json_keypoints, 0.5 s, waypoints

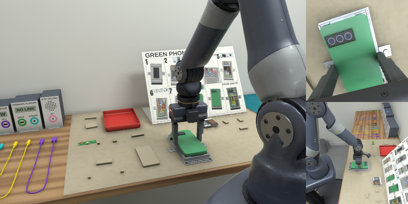R 391 -77 32, 0 0 -100, -46 -89 0, 71. Base. Camera -87 488 427, 71 -62 -34, -67 -74 -3
{"arm": {"points": [390.9, -76.7, 152.0, 412.0, -36.5, 31.9, 370.1, -117.2, 32.0]}, "base": [0.0, 0.0, 0.000]}

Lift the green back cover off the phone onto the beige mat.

{"arm": {"points": [370.1, -116.9, 175.5, 388.7, -81.2, 55.5, 351.8, -153.2, 55.6]}}
